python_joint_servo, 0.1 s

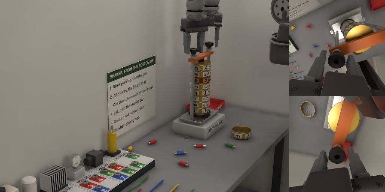R joints -19 19 41 78 0 41 -96, 454 -57 358, 1 0 -100, 91 41 1, 47. L joints -15 29 20 95 0 35 -18, 456 80 356, 1 -1 -100, -55 -84 0, 47. Torso joints 899. Base. Camera -358 1722 776, 51 -80 -32, -85 -53 -1
right.servo_j([-0.325, 0.328, 0.717, 1.369, -0.003, 0.720, -1.671])
right.gripper.move(0.047)
left.servo_j([-0.269, 0.498, 0.358, 1.657, 0.004, 0.616, -0.313])
left.gripper.move(0.047)
torso.move(0.899)
base.move(0.000, 0.000, 0.000)

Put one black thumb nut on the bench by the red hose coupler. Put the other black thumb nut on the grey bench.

right.servo_j([-0.328, 0.333, 0.711, 1.370, -0.006, 0.723, -1.169])
left.servo_j([-0.271, 0.495, 0.361, 1.656, -0.007, 0.616, -0.800])
